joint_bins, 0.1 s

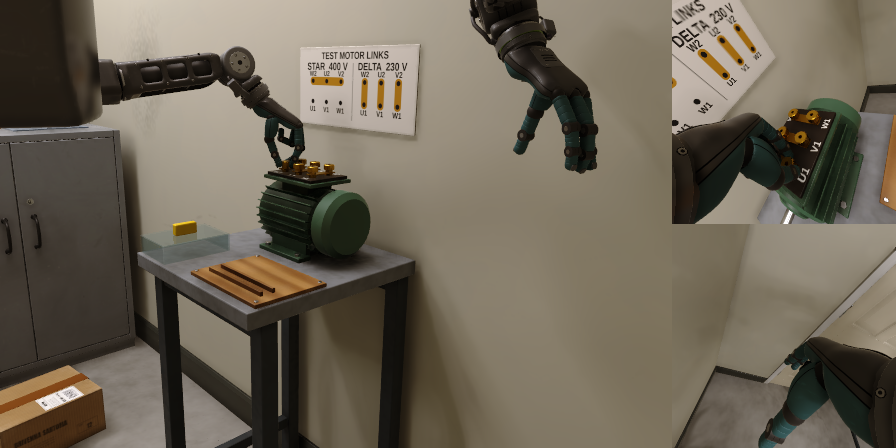R joints 106 -6 -127 50 -76 100 -40, 629 -66 277, 3 3 -100, -7 -100 -3, 96, tips 15 -12 123, 21 106 124, 4 106 125, -13 107 122. L joints -3 64 11 92 79 -64 -26, 503 542 186, 0 1 -100, -94 34 0, 8, tips 25 -35 124, 25 -62 126, 5 -54 123, -10 -41 57. Torso joints 358. Base. Camera 31 -580 370, 46 85 -26, 88 -47 2

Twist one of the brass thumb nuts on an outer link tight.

128 128 128 129 128 128 128 255 128 128 128 128 128 128 128 128 128 128 128 128 148 126 114 112 141 110 92 1 127 128 128 128 128 128 128 128 128 128 128 128 128 128 128 128
